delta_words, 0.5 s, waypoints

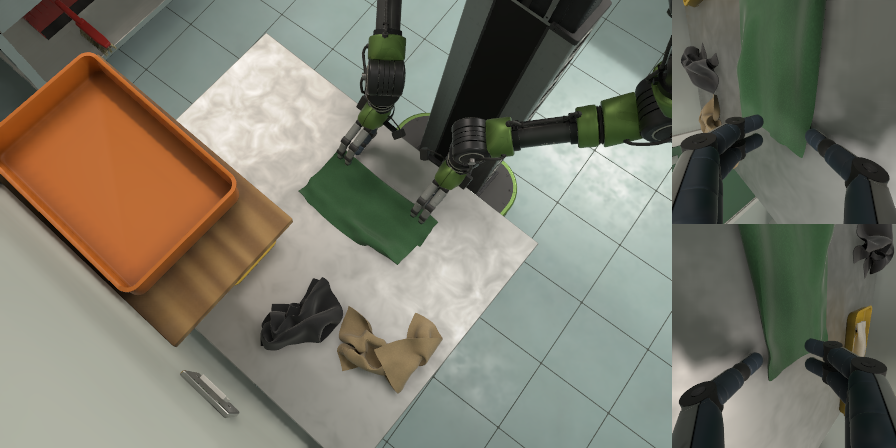R 32 1281 554, -44 75 -50, -49 -67 -56, 45, tips 0 -32 145, 12 31 147, -12 30 147. L 196 1280 413, -44 74 -50, 49 67 56, 45, tips 0 32 145, 12 -30 146, -12 -30 146. Base. Camera 2141, 0 96 28, 100 0 0

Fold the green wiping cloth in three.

R right 6 up 26 away 8 tipaway 6 tipright 5 open 1t500500500i500501500m500501500 L right 6 up 25 away 7 tipaway 6 tipright 5 open 1t500500500i500500500m500499500 B500500500
